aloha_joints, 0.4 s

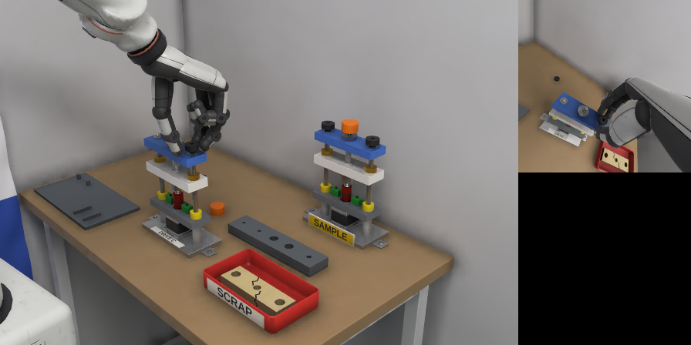R joints -8 -9 132 -33 27 31, 539 46 219, -1 0 -100, 99 -15 -1, 28, tips 21 42 177, 34 91 178, 9 91 178, -14 57 94, -30 55 85. Torso joints 531. Base. Camera -166 -754 651, 67 61 -42, 66 -75 -1
[-0.132, -0.149, 2.310, -0.576, 0.463, 0.539, 0.21, 0.021, 0.042, 0.177, 0.034, 0.091, 0.178, 0.009, 0.091, 0.178, -0.014, 0.057, 0.094, -0.030, 0.055, 0.085, 0.531, 0.000, 0.000, 0.000]

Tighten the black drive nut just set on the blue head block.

[-0.029, -0.147, 2.309, 0.017, 0.393, -0.259, 0.20, 0.021, 0.042, 0.177, 0.034, 0.090, 0.178, 0.009, 0.091, 0.178, -0.014, 0.057, 0.094, -0.030, 0.055, 0.085, 0.531, 0.000, 0.000, 0.000]
